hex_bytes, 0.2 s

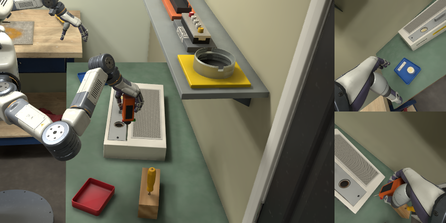R -59 906 1309, 0 100 0, 97 0 25, 36, tips 15 22 124, 20 72 125, 4 73 125, -13 72 122, -28 68 109. L -380 947 1931, 0 100 0, -100 0 -9, 96, tips 15 12 123, 21 -106 124, 4 -106 125, -13 -107 122, -28 -104 102. Base. Camera 1179, 6 57 82, 99 -10 0

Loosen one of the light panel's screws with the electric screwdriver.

9CA75380C7F67FB751C96800800800800800800800800800800800800800800800800800800800800800000800800800800800800800800800800800800800800800800800800
